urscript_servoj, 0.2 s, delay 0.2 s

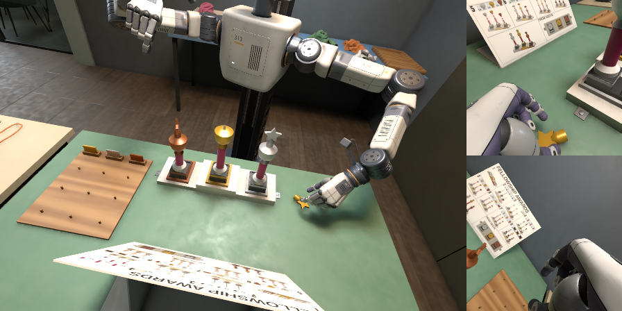R joints 96 47 -58 117 69 -81 28, 538 -129 1171, 40 -2 -92, 75 58 31, 22, tips 15 21 124, 15 73 126, 6 43 74, -10 40 66, -21 39 59. L joints 45 90 -68 96 137 -38 -26, 463 423 832, -10 -52 -85, -98 18 0, 22, tips 15 -21 125, 15 -73 125, 6 -44 74, -10 -40 66, -21 -39 59. Torso joints 620. Base. Camera 1009 351 1417, -67 -26 -69, -46 88 12
servoj([1.6723, 0.8175, -1.0107, 2.0472, 1.1980, -1.4128, 0.4942]) # right
rq_move(198) # right
set_thumb([0.015, 0.021, 0.124]) # right
set_index([0.015, 0.073, 0.126]) # right
set_middle([0.006, 0.043, 0.074]) # right
set_ring([-0.010, 0.040, 0.066]) # right
set_little([-0.021, 0.039, 0.059]) # right
servoj([0.7798, 1.5775, -1.1818, 1.6681, 2.3966, -0.6712, -0.4515]) # left
rq_move(195) # left
set_thumb([0.015, -0.021, 0.125]) # left
set_index([0.015, -0.073, 0.125]) # left
set_middle([0.006, -0.044, 0.074]) # left
set_ring([-0.010, -0.040, 0.066]) # left
set_little([-0.021, -0.039, 0.059]) # left
set_torso([0.620])
set_base([0.000, 0.000, 0.0000])

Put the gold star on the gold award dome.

rq_move(197) # right
set_index([0.015, 0.072, 0.126]) # right
set_middle([0.006, 0.043, 0.073]) # right
set_little([-0.022, 0.039, 0.059]) # right
servoj([0.7369, 1.5174, -1.2052, 1.6045, 2.4412, -0.6515, -0.5664]) # left
rq_move(213) # left
set_thumb([0.015, -0.025, 0.124]) # left
set_index([0.015, -0.068, 0.125]) # left
set_middle([0.006, -0.043, 0.074]) # left
